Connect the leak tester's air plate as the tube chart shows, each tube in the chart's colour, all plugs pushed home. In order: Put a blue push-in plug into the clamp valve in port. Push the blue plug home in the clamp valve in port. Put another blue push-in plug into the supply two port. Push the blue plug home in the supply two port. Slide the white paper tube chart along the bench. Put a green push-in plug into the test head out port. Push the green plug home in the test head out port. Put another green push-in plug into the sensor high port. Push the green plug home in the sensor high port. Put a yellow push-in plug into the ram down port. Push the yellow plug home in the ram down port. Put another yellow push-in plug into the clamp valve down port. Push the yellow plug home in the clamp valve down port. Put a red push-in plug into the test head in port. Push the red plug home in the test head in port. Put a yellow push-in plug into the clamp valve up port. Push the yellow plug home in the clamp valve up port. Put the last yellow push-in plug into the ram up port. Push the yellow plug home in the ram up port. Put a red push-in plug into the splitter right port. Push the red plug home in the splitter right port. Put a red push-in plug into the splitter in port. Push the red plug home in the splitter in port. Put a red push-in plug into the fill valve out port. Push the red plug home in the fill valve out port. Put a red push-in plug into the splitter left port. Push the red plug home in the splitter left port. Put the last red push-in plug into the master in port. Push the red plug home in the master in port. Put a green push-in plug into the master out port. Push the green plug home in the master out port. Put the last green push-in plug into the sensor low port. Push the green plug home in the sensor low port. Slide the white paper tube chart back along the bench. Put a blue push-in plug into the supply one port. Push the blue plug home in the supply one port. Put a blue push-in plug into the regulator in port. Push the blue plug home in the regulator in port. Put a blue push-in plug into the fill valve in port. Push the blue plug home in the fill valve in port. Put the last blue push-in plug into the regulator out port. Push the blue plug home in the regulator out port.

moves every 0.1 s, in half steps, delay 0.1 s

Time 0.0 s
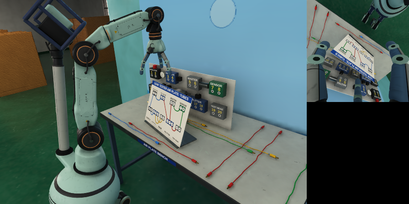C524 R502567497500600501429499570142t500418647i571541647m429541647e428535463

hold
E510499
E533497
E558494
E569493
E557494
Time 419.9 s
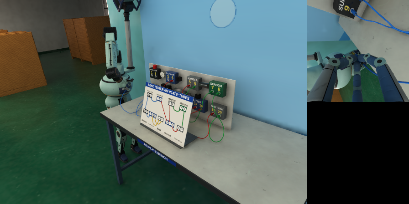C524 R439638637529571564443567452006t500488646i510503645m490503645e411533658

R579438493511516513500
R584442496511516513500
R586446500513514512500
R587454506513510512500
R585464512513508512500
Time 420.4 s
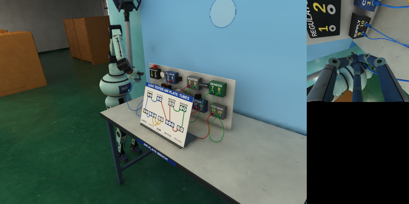C524 R462621637529568568429563468006t500488646i510503645m490503645e421531663

R572480517512506511500
R555494520511502508500
R531500515508500503500
R514502508504500501500
R505502504
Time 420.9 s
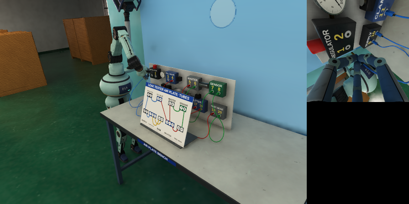C524 R477618641525563573423559475006t500488646i510503645m490503645e429534664

R502502501
hold
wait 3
R500502500
hold
hold
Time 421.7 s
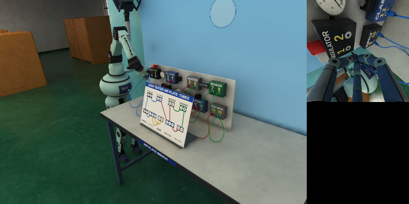C524 R477618641526563573423560476006t500488646i510503645m490503645e430534664

hold
R509498509496506505500
R516496516494512508500
R519496518494510505500
R517498514
R516500512
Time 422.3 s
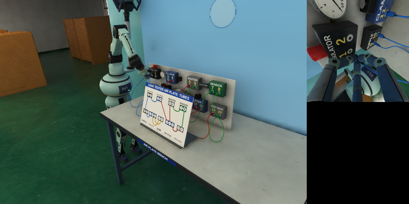C524 R479618643527566570420556478006t500488646i510503645m490503645e430531667

R513500512
R510500510
R510500510
hold
hold
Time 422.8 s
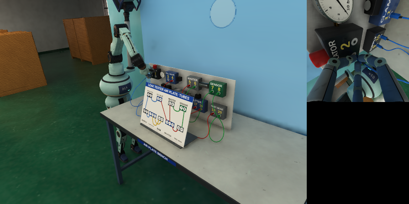C524 R483618647527567569420556478007t500488646i510504645m490506645e431530669

hold
hold
Ri495499497m505498498
Ri500499500m500499500
R500500500503498500500t500498500i502501500m498501500
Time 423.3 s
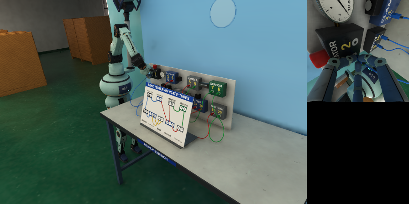C524 R483618647527567569420556478007t500488646i510504645m490506645e431530669

R498500496504496498500t500495500i504502500m496503500
R493502493505496494500
R487504491505496494500i502502500
R486506492505496494500t500498500
R489508495505496496500i501502501m499500501
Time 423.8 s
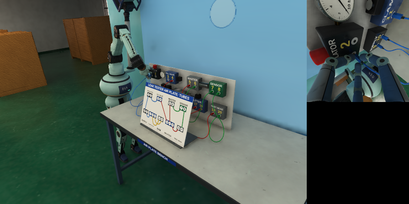C524 R482618646527564572422559478016t500483646i514506645m487508645e431532667

R494506498502498497500i501502501m499500501
Ri502502501m498500501
R500498500500500500500i501502501
hold
Ri490495499m510495499
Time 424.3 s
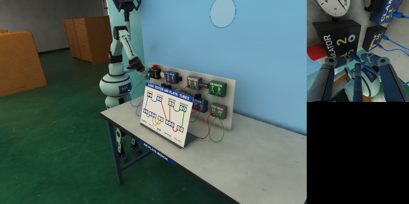C524 R480619645528561574424561478019t500482646i515508646m485509646e431533665

Ri479488486m521488486
Ri479488486m521488486
Ri479489484m521489484
R502500501i478493484m522493484
Ri477495484m523495484
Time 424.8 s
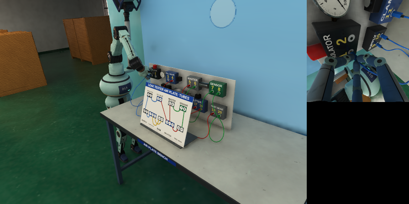C524 R480619645528561574424561478007t500482646i509501643m492501642e431534665

Ri477496484
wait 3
R506502505
R510504510
R516504516
R520504520
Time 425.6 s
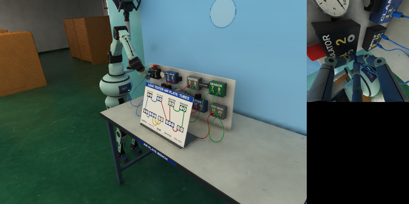C524 R480619645528561574424561478007t500482646i508501642m492501642e431533665

R523504519
R520502517
R518500516
R517500514
R505502506
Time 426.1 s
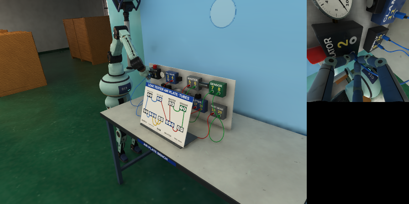C524 R482619647528561574424561478008t500482646i507504642m491504642e432533666

R497504498
R497504498
hold
hold
R500498497t500499500i512510505m490510505
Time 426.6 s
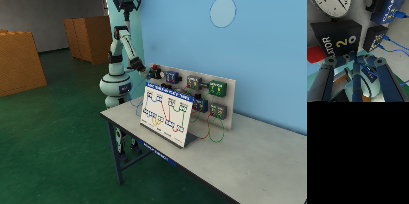C524 R481620646527561574424561478007t500481646i507502642m491502642e431533665

R499494492t500498500i514512506m488512506
R496488485i515513506m487513506
R492484480i506505502m494505502
R491480481493496500500t500501500i499499500m500499500
R493476483484490498500t500501500m503497499
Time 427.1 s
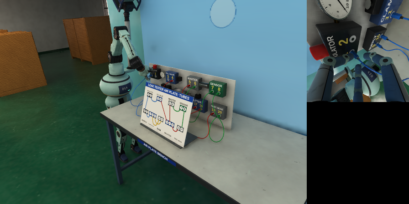C524 R480617643528561574424561478030t500479646i521513648m480513648e431534665

R493470485476484500500
R494466488471480499500
R497462490470476498500
R499466494471474499500
R500468497473472500500i499499500
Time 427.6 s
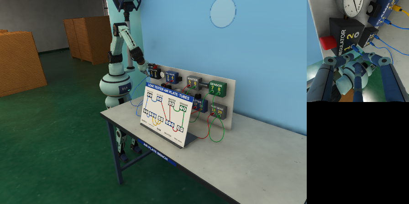C524 R478610640520574564429556457025t500480646i518511647m482511647e430527671

R501468498476472500500
R503468500476472500500
R504470501474472501500
R505472504476472502500
R505472504477470501500
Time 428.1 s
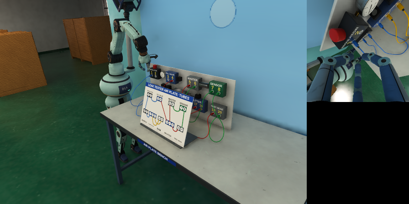C524 R478601638505589545446540426024t500480646i517510647m482510647e430520680

R506474505479470502500
R508476506478470504500
R510476507478468504500
R510476507479468505500
R510478507482468504500
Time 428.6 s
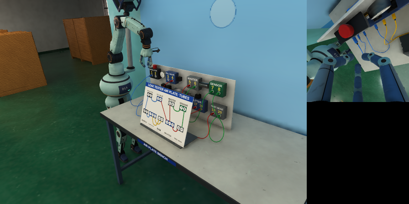C524 R480595639493597525470522407024t500480646i517510647m482510647e431514690

R510478510482468504500
R512480511481468506500
R512482511483468507500
R512484511484466508500
R513484512484466508500
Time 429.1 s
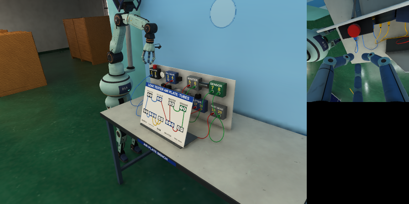C524 R482589641483599504499504400024t500480646i517510647m482510647e431511698

R513486512484468508500
R513486512484468508500
R513488512486468509500
R514490515486468509500
R516492516487466511500
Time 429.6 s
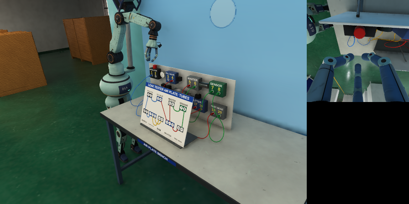C524 R486585644477596483530491405024t500480646i517510647m482510647e431508705

R516490516487466511500
R514492515487468511500
R514494515486468512500
R514496518488466513500
R516498519488466513500
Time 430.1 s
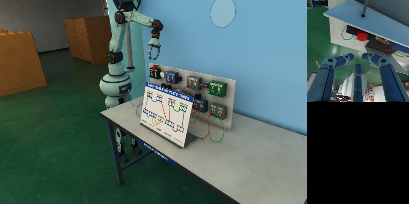C524 R490583648476590464559484421024t500480646i517510647m482510647e430506710

R516500519488466513500
R516500516488468513500
R516500516489468515500
R514502518488468516500
R515504521488468516500
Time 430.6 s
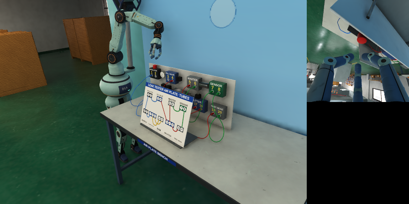C524 R494582652479582447582486445024t500480646i517510647m482510647e429505715

R515504521488468516500
R515506521488468516500
R516508519488470516500
R516510519490468517500
R515512521490468517500
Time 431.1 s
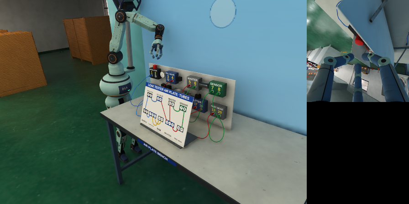C524 R498584657485573433596495473024t500480646i517510647m482510647e429504718

R512512521490470517500
R514514522490470517500
R514516522490468517500
R514516522489468519500
R514518522489470519500
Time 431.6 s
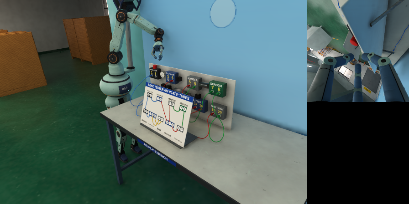C524 R502587662495564423599510502024t500480646i517510647m482510647e430504721

R512520521489470519500
R514520522490470520500
R512522524490470520500
R511526523490470520500
R511526523490470520500
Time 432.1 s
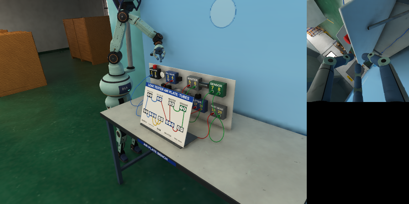C524 R505591668506556417593528525024t500480646i517510647m482510647e432505723

R510528524490470520500
R510530524490470520500
R510534524490470520500
R510534524490472520500
R509536526490470520500
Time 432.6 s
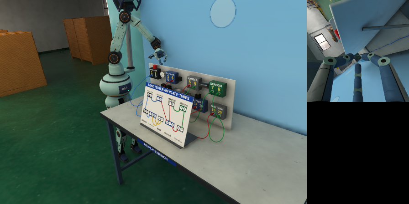C524 R508599674519550416575547546024t500480646i517510647m482510647e435506725

R509540526492470521500
R506542526492470521500
R504544525491470523500
R504546525492472521500
R505550528494472523500
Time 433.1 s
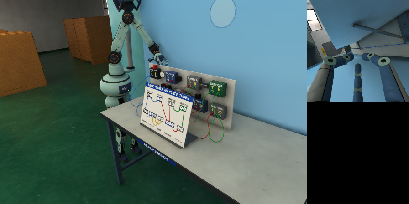C524 R511610682534548419547566559024t500480646i517510647m482510647e440509727

R502554528492470524500
R500556527494470523500
R500558527495472524500
R497564528497472525500
R496568526497470525500
